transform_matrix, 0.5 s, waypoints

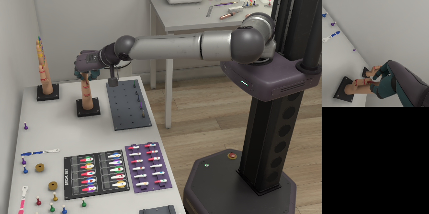R 645 -153 939, -5 -55 -83, 91 -38 19, 5, tips 14 32 124, 16 61 125, 6 44 67, -10 41 58, -22 40 54. Base. Camera 922 966 1629, -37 -72 -58, -90 44 1
matrix: 0.420 0.906 -0.054 0.645 0.743 -0.377 -0.553 -0.153 -0.522 0.192 -0.831 0.939; gripper: 0.005; thumb: 0.014 0.032 0.124; index: 0.016 0.061 0.125; middle: 0.006 0.044 0.067; ring: -0.010 0.041 0.058; little: -0.022 0.040 0.054
base: 0.000 0.000 0.000

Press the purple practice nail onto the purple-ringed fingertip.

matrix: 0.420 0.906 -0.054 0.646 0.743 -0.377 -0.553 -0.154 -0.522 0.192 -0.831 0.940; gripper: 0.004; thumb: 0.015 0.033 0.124; index: 0.015 0.062 0.125; middle: 0.007 0.043 0.073; ring: -0.010 0.040 0.064; little: -0.021 0.039 0.058
